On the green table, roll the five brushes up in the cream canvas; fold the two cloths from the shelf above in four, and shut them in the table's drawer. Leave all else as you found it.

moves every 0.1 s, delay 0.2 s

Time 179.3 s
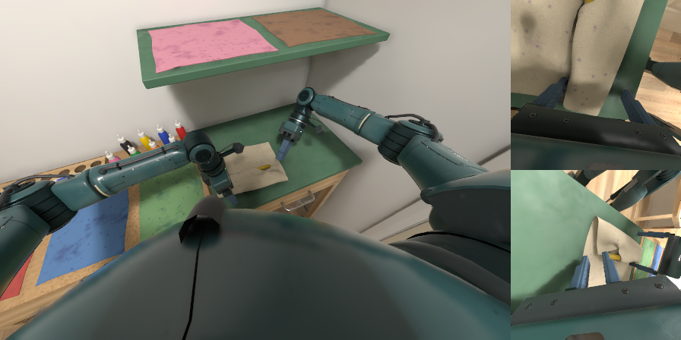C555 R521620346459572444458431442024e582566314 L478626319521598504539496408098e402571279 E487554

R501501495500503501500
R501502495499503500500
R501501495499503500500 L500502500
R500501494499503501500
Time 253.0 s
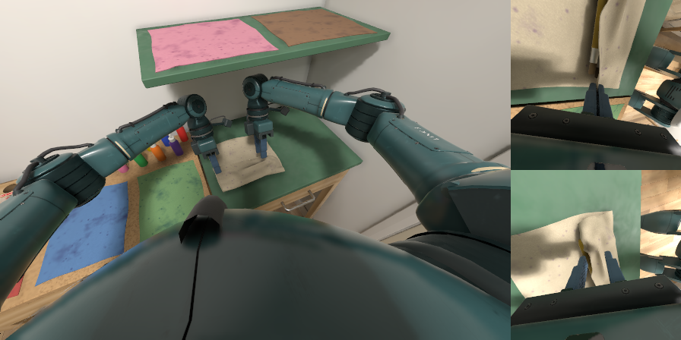C555 R506615349507595470537469412038e564556322 L467620333521591465536460416002e415565289 E487554

R518500509508500504500
R512500506506500503500
R507500503
R503500502501500500503
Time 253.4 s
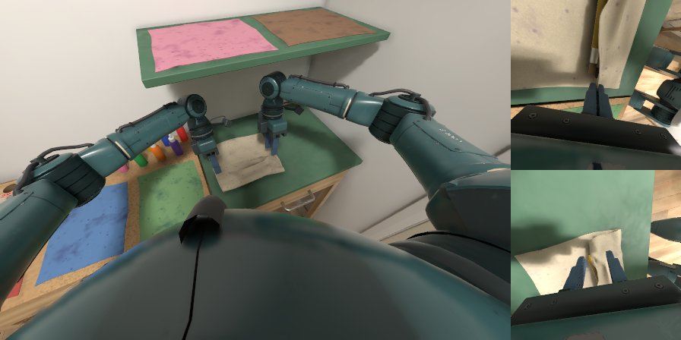C555 R514615352502598480539481410038e573556321 L467620333521591465536460416002e414565289 E487554

hold
hold
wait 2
R500501500500500500497
R500502500501500500500
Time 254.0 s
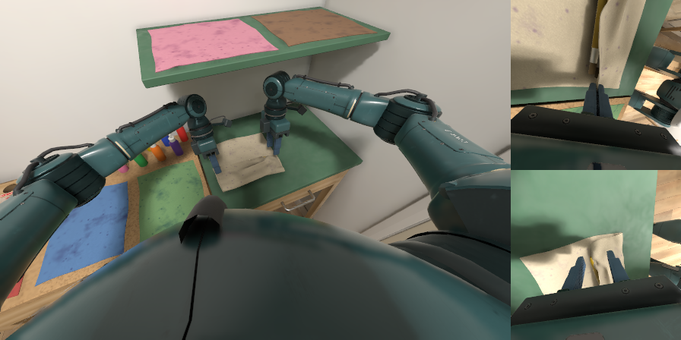C555 R515615353502598482539483409041e575556320 L467620333521591465536460416002e415565289 E487554

R500504499502500501495
R501505499502500501500
R502505499503500501500
R502505500503500501495
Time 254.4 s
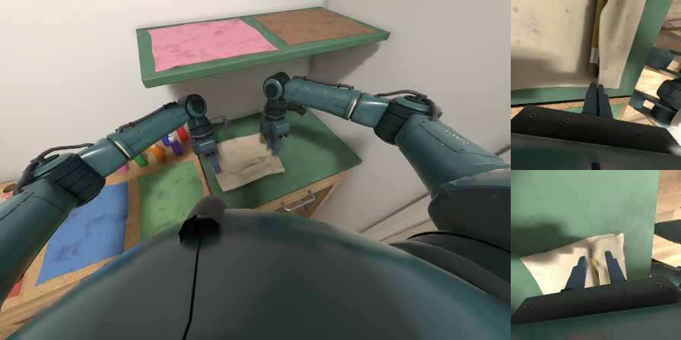C555 R515616353502599483539484409033e576556320 L467620333521591465536460416002e415565289 E487554

R501506500503500502500
R501506500503500502500
R501505499503501501500
R501505499502500501500
